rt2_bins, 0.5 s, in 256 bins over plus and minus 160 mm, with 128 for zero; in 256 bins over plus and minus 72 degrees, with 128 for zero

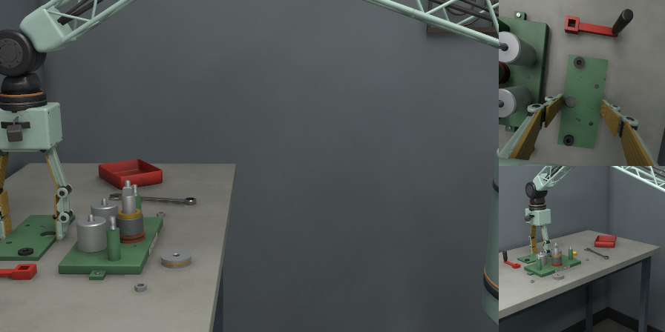R 643 -833 22, 0 0 -100, 59 -81 0, 95. Base. Camera 1315 198 440, -78 -58 -25, -60 80 0

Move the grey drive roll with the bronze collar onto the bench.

0 128 128 125 128 128 128 90 128 128 128
